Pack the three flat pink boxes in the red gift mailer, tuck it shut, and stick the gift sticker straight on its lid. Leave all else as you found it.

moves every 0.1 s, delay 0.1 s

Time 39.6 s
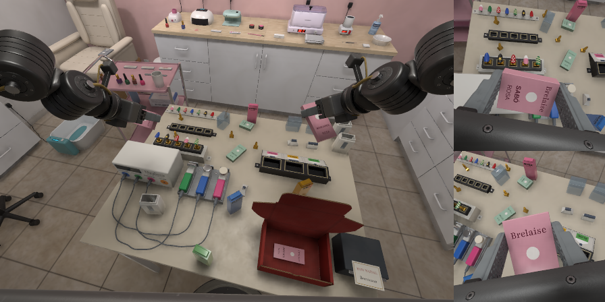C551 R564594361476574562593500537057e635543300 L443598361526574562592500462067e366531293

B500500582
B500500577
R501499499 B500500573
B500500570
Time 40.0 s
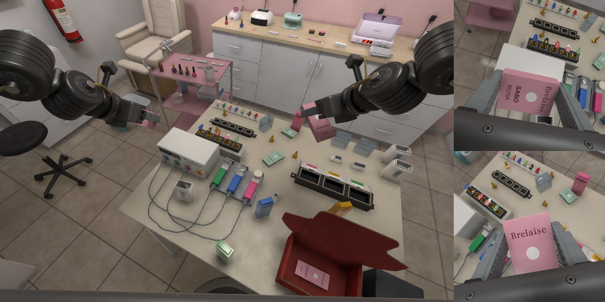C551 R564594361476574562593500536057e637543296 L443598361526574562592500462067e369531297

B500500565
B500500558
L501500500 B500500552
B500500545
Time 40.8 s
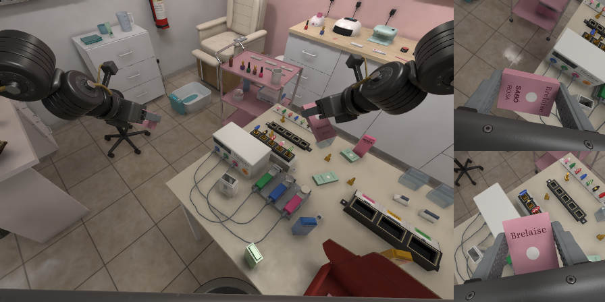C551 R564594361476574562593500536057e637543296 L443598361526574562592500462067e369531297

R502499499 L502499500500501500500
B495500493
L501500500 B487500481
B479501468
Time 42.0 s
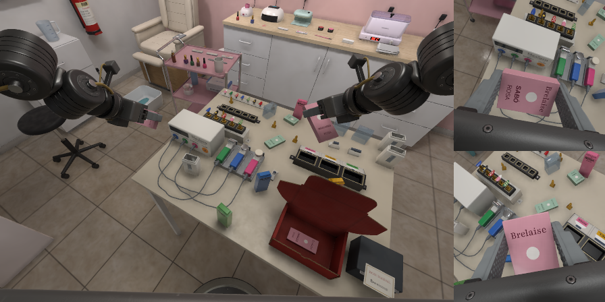C551 R565594361476574562594500535057e638543295 L444599361526575561592500461067e369531298

B447504424
B448504427
B451503430
B456503437
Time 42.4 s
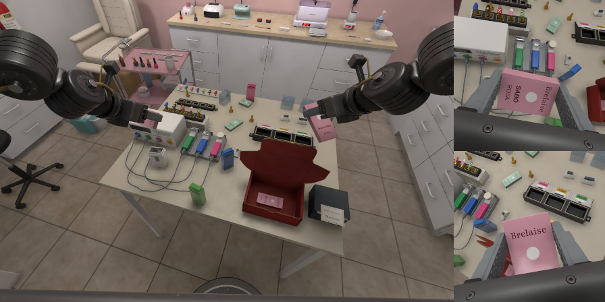C551 R565594361476574563594500535057e637543295 L444598362526574562592500461067e368531298

B462502445
L499500501 B467502453
R498501502 L498501501 B475502464
B482501475
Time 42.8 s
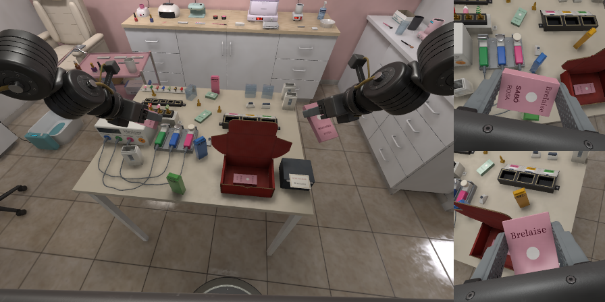C551 R565594361476574563594500535057e638543293 L444598362526574562592500461067e370531299

B490501487
R497500503 L497501502
L497501502
hold
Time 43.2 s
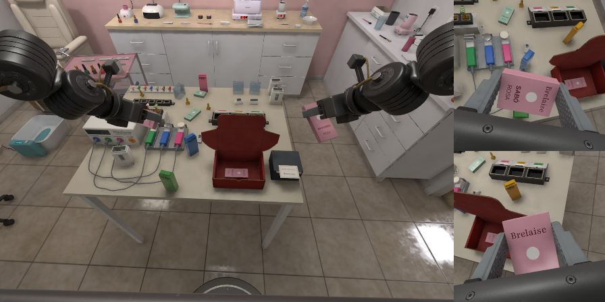C551 R564594361476574563594500535057e637543296 L443598361526574562592500461067e369531299

hold
hold
hold
hold
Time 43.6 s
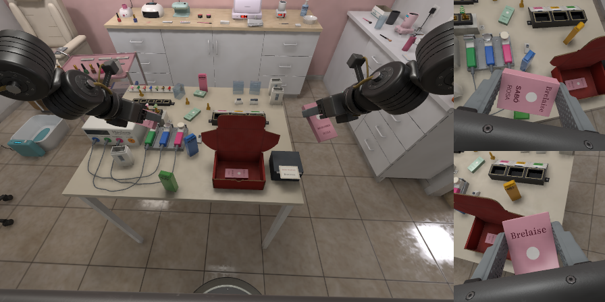C551 R564594361476574562594500535057e637542295 L443598361526574561592500461067e369531297

hold
hold
hold
R489500499499496500500 B500500500
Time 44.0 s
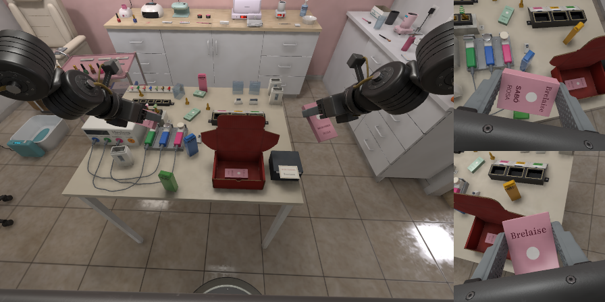C551 R564594361476574563594500535057e637542295 L443598361526574561592500461067e369531297

R477501500498492499500
R466504501497489498500
R459507502496487498500
R453509502495485497500
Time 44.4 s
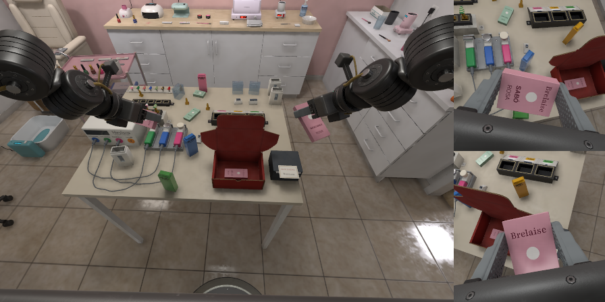C551 R556595361472576558590500544057e632542301 L443598361526574562592500461067e368531298

R450510501495483497500
R449511500495482497500
R451513500496483497500e462501525
R456517501496483496500e464502522
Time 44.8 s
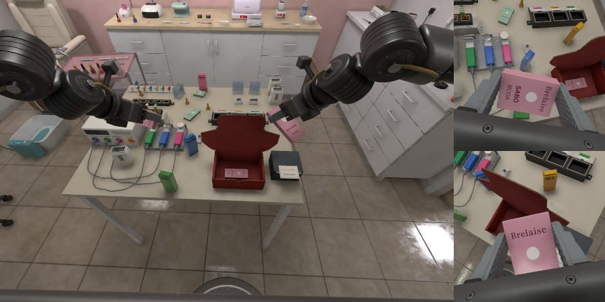C551 R537599362463581545577500563057e620543311 L443598361526574561592500461067e369531298

R461522500496482495500
R467527500496482496500
R472533499497483496500
R478538499497483495500
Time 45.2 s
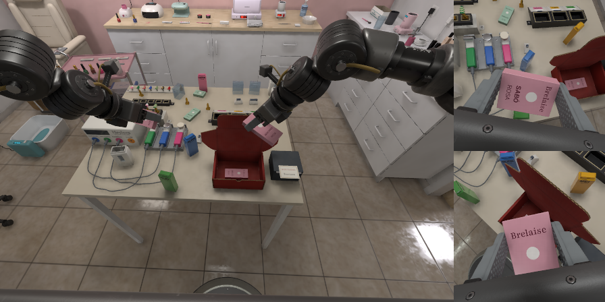C551 R520608362459586530559500581057e606546319 L443598361526574561592500461067e369531298

R484542498497482495500
R489546498498482495500
R492549498498483495500
R494548498498484494500
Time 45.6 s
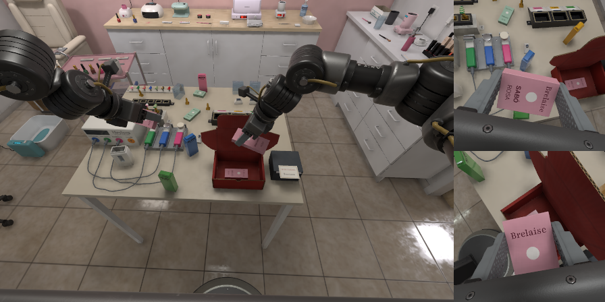C551 R513625361459590516537500593057e595554324 L443598361526574561592500461067e369531298

R495546499499484495500
R496540499500486495500
R497536498500488496500
R497530499500490496500
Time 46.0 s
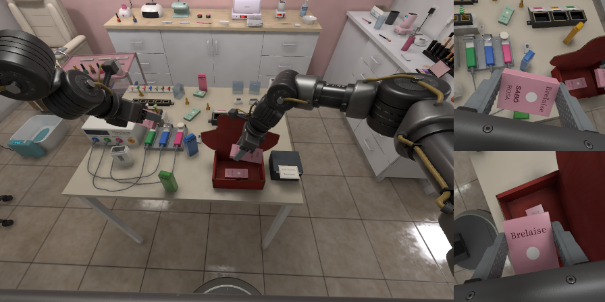C551 R510644361464593506516500599057e586562325 L443598361526574561592500461067e369531297

R498525499500491497500
R498514500
hold
R500500499500500500500
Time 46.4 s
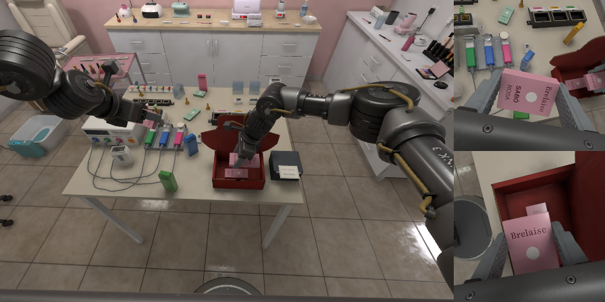C551 R509654361467594501504500600057e579567326 L443598361526574561592500461067e369531298

hold
hold
hold
R496510504
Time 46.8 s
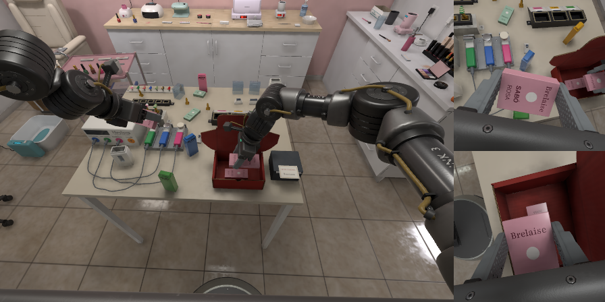C551 R509654360467594501504500600057e579567326 L443598361526574561592500461067e369531298

R493520508
R491530508
R491533508
R492534505
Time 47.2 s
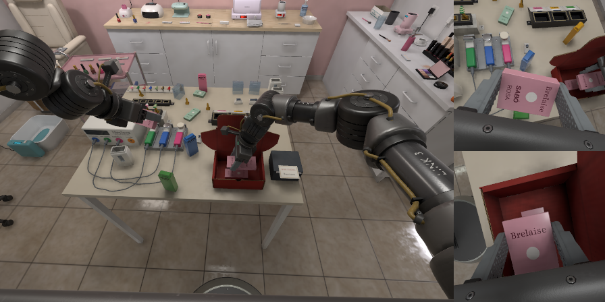C551 R506663363467594501504500600057e574571326 L443598361526574561592500461067e369531298

R494532502
R496527501
R497524501
R497519501
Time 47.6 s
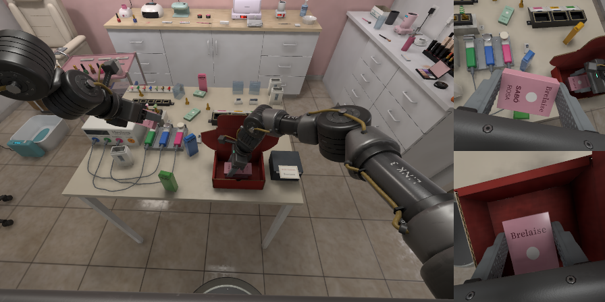C551 R504676364467594501504500600057e565580324 L443598361526574561592500461067e369531298

R497514501
R499508500
hold
hold
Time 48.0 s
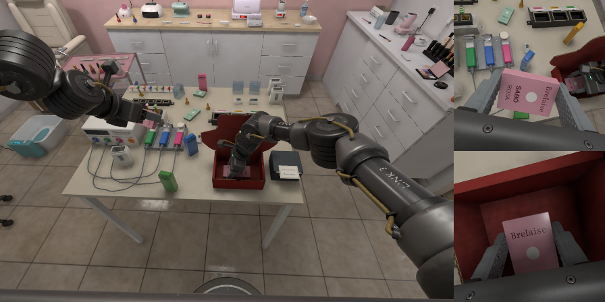C551 R503681364467594501504500600057e561584323 L443598361526574561592500461067e369531298

hold
hold
R500500500500500500519
hold
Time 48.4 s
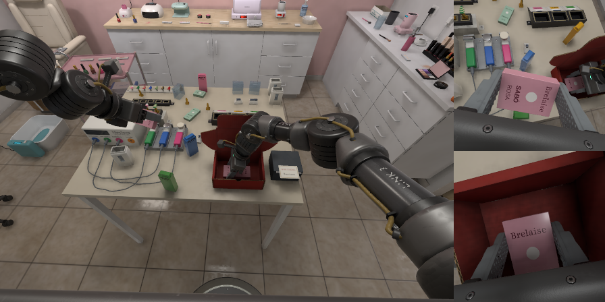C551 R503681364467594501504500600057e561584323 L443598361526574561592500461067e369531298

hold
hold
hold
hold
R502488499
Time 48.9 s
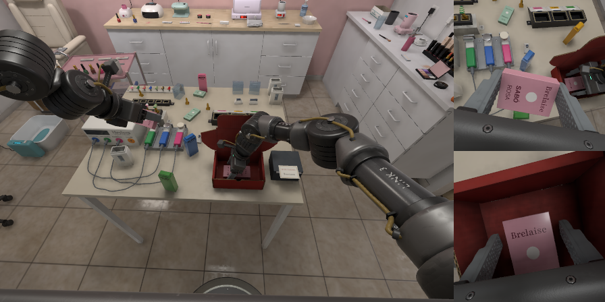C551 R503681365467594501504500600076e561584323 L443598361526574561592500461067e369531298

R504474498 L501501500
R507461498 L505508499498504501500
R509455496 L511518499496508502500
R511450494500501500500 L516527499495511503500
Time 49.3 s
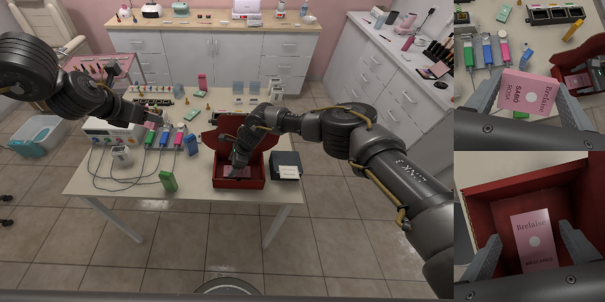C551 R505670364467594502504500600076e567578325 L444601361528576559591500458067e369532298

R513447491500504501500 L519534499494514504500
R512444492500509503500 L521538499493516504500
R510443495500514505500 L524539498493517505500e520514521
R508442498500517506500 L526538498493518506500
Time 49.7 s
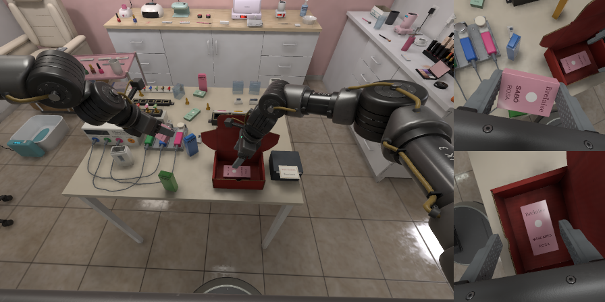C551 R510645361464593507516499599076e585563326 L454617361535583544578500438067e376539307

R507443500501518507500 L528535498494518506500
R508444501501519507500 L530534499494518507500
R509446501502519506500 L532532499494518507500
R514451501502519506500 L534529499494518508500
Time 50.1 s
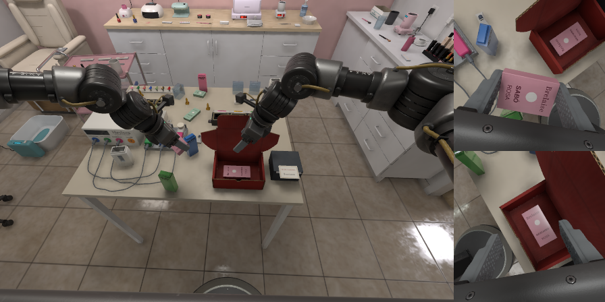C551 R513625361459590517538500593076e595556324 L464630360536589529563500422067e385543314

R519457500503519506500e527477489 L536526499495518508500
R527464499503519506500e531482486 L538524500496518508500
R533470497504519505500 L540521501497517508500
R540478497504519505500 L541520501497517509500
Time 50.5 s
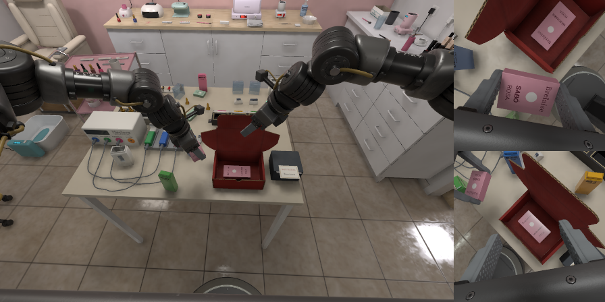C551 R522608361459585532561500579076e606547319 L479640361531594514541500409067e405547324

R546485497504519505500 L541519501497518509500
R552492496504519504500 L539518501498517509500e565505508
R555495495505519504500 L537518501499516509500e565505504
R553497495505518503500 L534516501500515508500
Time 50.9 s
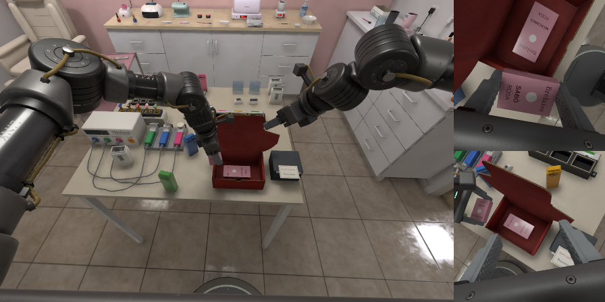C551 R544602359465580550582500557076e625546307 L496650361519598503515500401067e437551330

R551498495505517503500 L530514501500513507500
R544498495505515502500 L524512502500511505500
R536498496504512501500 L519510502500509504500
R521499498502507501500 L511506501500505503500
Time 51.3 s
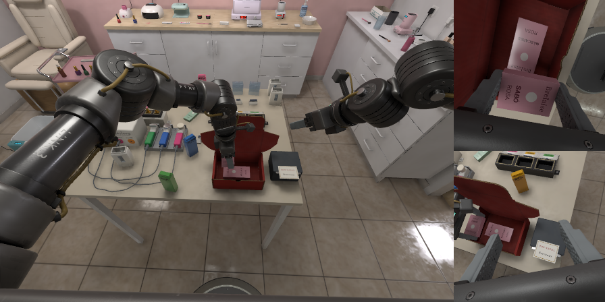C551 R562602358475575562592500538076e637548296 L507655362512599500498500400067e456555328

R508500500
hold
R498500500500500499500
hold
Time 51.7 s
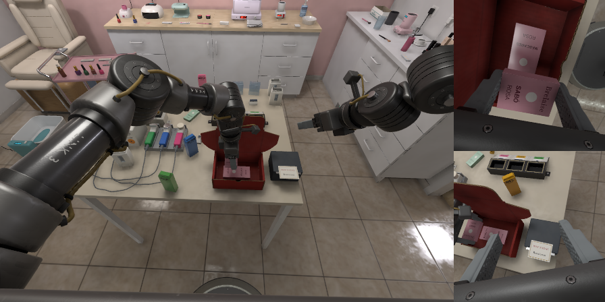C551 R565602358475574562593501536076e639549294 L508656362510599500497500400067e459556327

hold
L505511504e508516498
L510524507e519529494
L512535507500501500500e525540489
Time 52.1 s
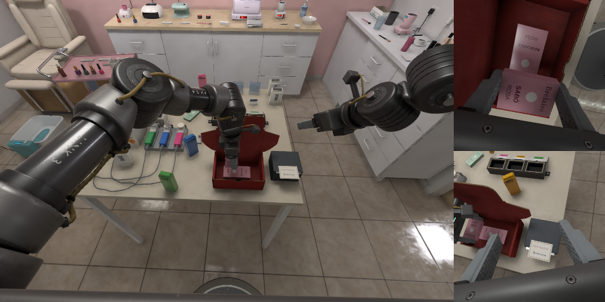C551 R564601358476574563593500536076e639548295 L509658363510599500497500400067e460557327

L510536507e527539486
L508535504
L506529502
L505523500
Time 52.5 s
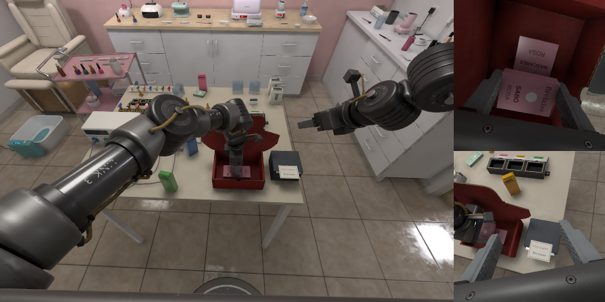C551 R564601358476574562593500536076e639548295 L513672365510599499496500400067e471572322

L504517500
L502510501
hold
hold
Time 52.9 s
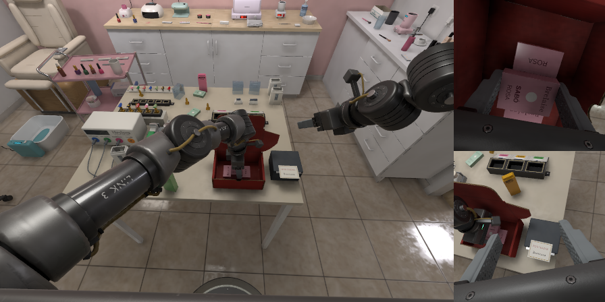C551 R564601358476574562593500536076e638548295 L514678366510599500496500400067e477580316

hold
L500499500500499500519
hold
L500500500500500500500
L500500500
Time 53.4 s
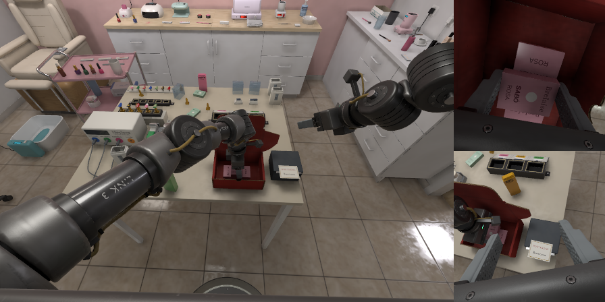C551 R564601358476574562593500536076e639548295 L515678366510599500497500400071e478580316

hold
hold
R500501500500500500460 L499498499
R499508503498497499460 L497489499
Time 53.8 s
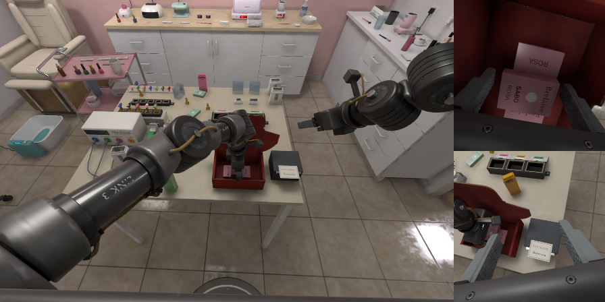C551 R564601358476574562593500536076e639548295 L515678366510599500496500400086e478581316

R499516506496493498461 L495477499
R498522511494489498500e499509502 L492466498
R497523516494487497500 L488460496
R498522521493485496500 L479457494500500499500
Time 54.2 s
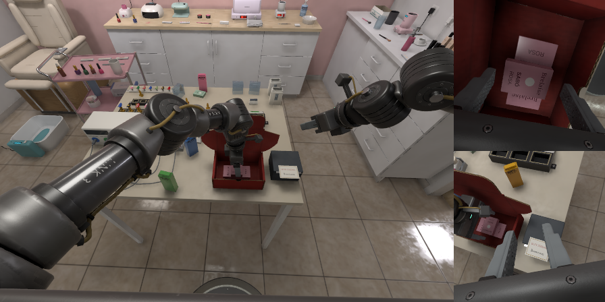C551 R564609362471579553588500548034e638552296 L512666365510599500496501400086e466568324

R498519525492483495500 L470459493499500497500
R499514530492483494500 L459469497499500495500
R499510533492483493500 L450480502499500494500
R500506536493483493500 L446487505499500493500
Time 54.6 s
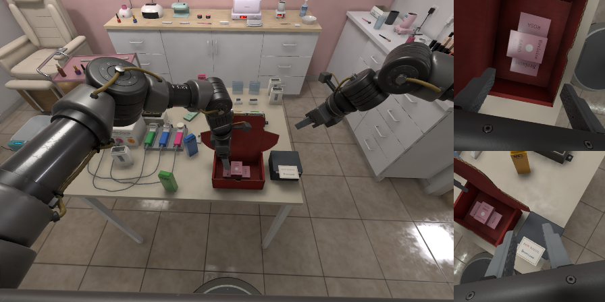C551 R563615372467586539576500565034e632553302 L499653363515599500496501400086e448557329

R501504537494483493500 L446488506499500492500
R501503534494483492500 L447489506499500492500
R499504529495483491500 L449487509499500492500
R496506522495484491500 L455484516499500491500
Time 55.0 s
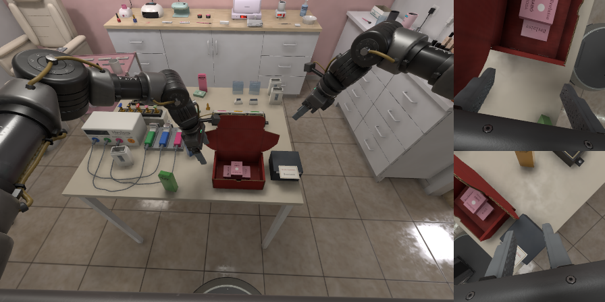C551 R564618386468592521557501582034e615548314 L478649366525597500496501400086e422554329

R494509515496484491500 L464481525499500490500
R492512508496484491500 L485481532499500490500
R491515503497483490500 L504482535499500491500
R488517497498483490500 L517485531500500493500
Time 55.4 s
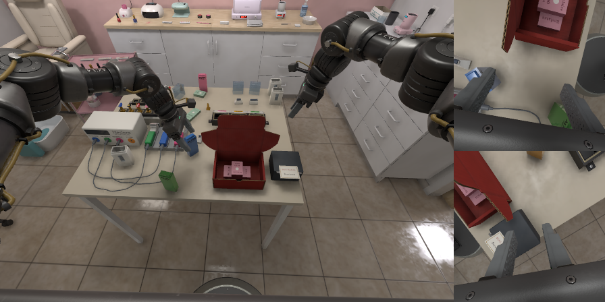C551 R561622391476597509537501593034e593545324 L467641377539592499497500400086e411552326

R487519491498484490500 L518488526500500496500
R485519485498485491500 L512493514500500498500
R484518483498487492500 L505497505
R485516483499488493500 L500500500
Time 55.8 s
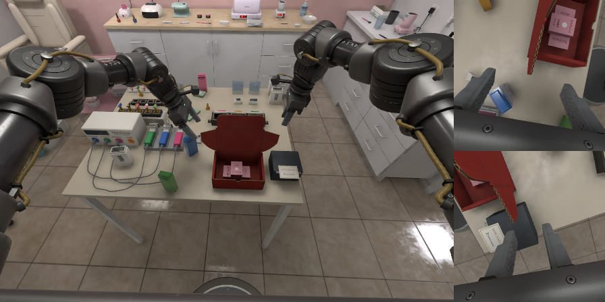C551 R554629387488599502515500599034e578546327 L472637385544590498496500400086e420552328

R487514485500490494500
R493509491500494497500
R498504496
hold
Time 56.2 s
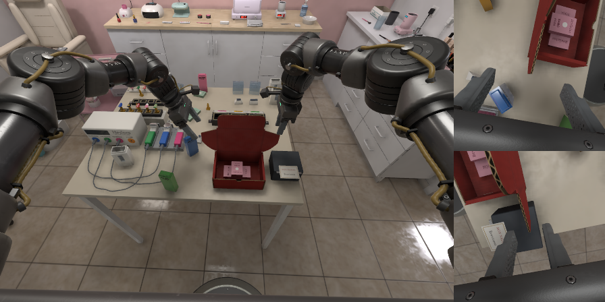C551 R551634382495600501504500600034e577548327 L472637385544590498496500400086e421553329

hold
hold
R498507499500500500495 L504506498500500500460
R497514498 L510513498500500500460
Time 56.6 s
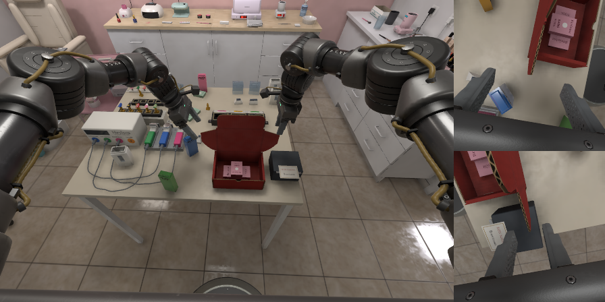C551 R550634382494600500504500600034e577548327 L472637385544590498497500400086e421553329

R497519498 L514517498500500500460
R497518500 L513517500500500500460
R497516500 L510514500501500500460
R496512500 L508512499
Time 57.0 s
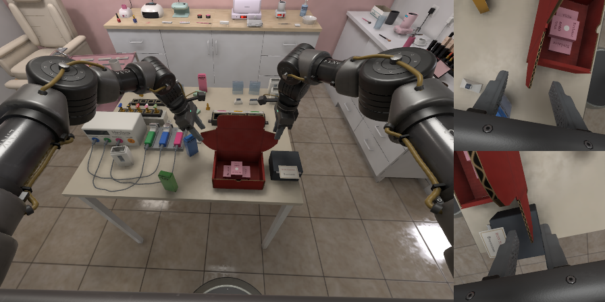C551 R549642382494600500504500600029e576552327 L477644385544590498496500400048e424557329

R497507500 L504506499
hold
hold
hold
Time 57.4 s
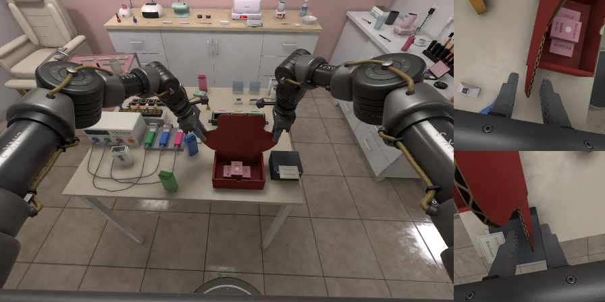C551 R548644382494600500504500600029e575555328 L479646385544590499496500400029e426559329

hold
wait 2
R500499499500500500495 L500499500500500500495
hold
L500500500500500500495
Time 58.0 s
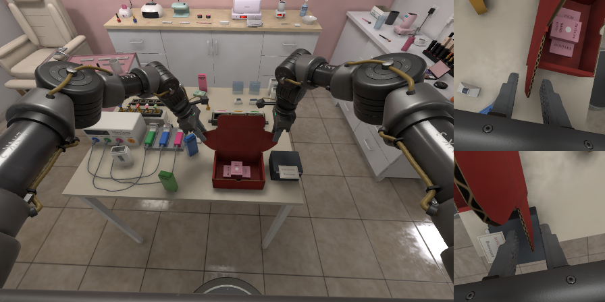C551 R548644382494600500504500600029e575554328 L479646385544590499496500400029e426559329

R500500500500500500495 L500500500500500500495
R500500500500500500495
R500500500500500500495 L500500500500500500495
R500500500500500500495
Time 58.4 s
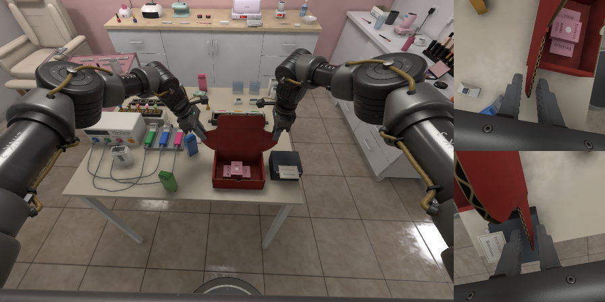C551 R548644382494600500504500600019e575554328 L479646385544590499496500400019e426559329

R500500500500500500495 L500500499500500500495
R500500500500500500495
R500500500500500500496 L500499500500500500497
R500500500500500500497
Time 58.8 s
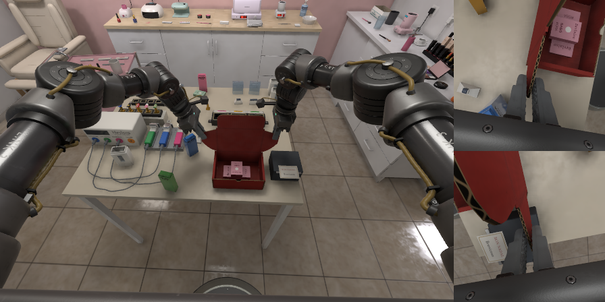C551 R548644382494600500504500600009e575554328 L479646384544590499496500400009e426559329

L500499500500500500497
R500499499500500499497
hold
L500500500500500500505
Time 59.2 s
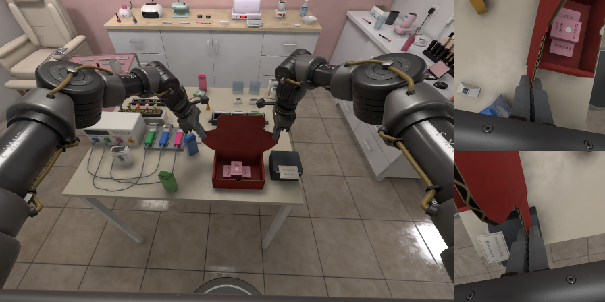C551 R548644382495600500504500600002e575554328 L479646385544590499496500400002e426559329

R500500500500500500505
hold
hold
hold
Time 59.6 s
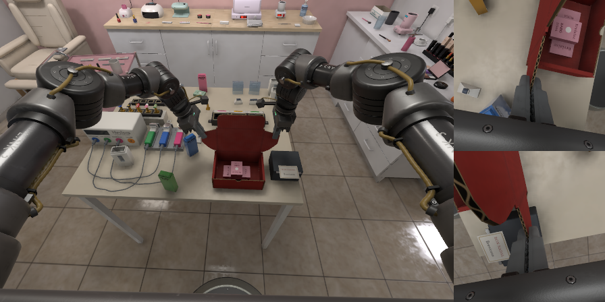C551 R548644382494600500504500600002e574555328 L479646385544590499496500400002e426559329

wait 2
R500500498500505500500 L500500497500495500500
R499500496500511500500 L500500495500490500500
R499500494500514500500 L500500493500487500500
R499500494500514500500 L500500493499486499500
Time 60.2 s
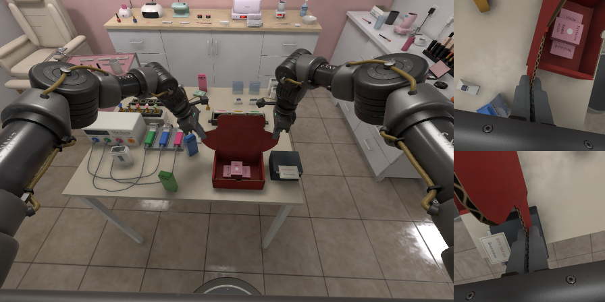C551 R548644381495600501513500599002e577555327 L479646384543590503505501400002e421559329

R498500494500515500500 L501500493499484499500
R498500493500518500500 L502500492499482499500
R497500493500520500500 L503500492500481499500
R497500493500520500500 L503500492500481499500
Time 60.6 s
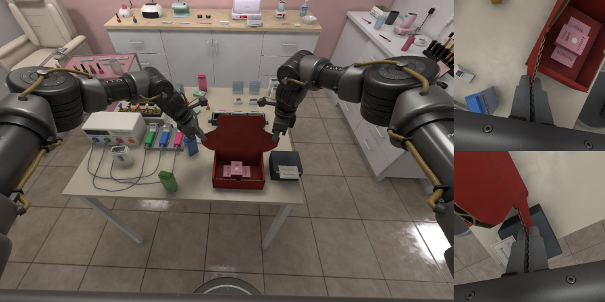C551 R548644379495600502532500595002e580555327 L479646381542590511525500403002e414560327

R496500493499519500500e503500499 L504499492500481499500
R496500493499519500500e502497500 L505499492499481499500
R496500493499520500500e502497499 L505499493499481499500
R495500494500520500500e502498499 L506500493500481499500
